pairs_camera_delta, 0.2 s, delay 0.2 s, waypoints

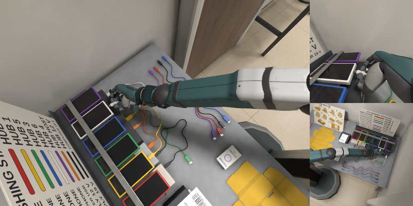R -165 8 643, -63 58 52, -51 -81 29, 1, tips 18 35 106, 19 58 109, 7 45 62. Base. Camera 719, -5 -31 -95

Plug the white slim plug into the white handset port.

position x=-3 y=+3 z=-1 rotation rx=-0.3 ry=+0.1 rz=+0.2 grip=-1 thumb thumb_x=+1 thumb_y=+10 thumb_z=-5 index index_x=+2 index_y=-9 index_z=-5 middle middle_x=+0 middle_y=+0 middle_z=+0 | base forward=-1 left=+0 turn_left=+0.0
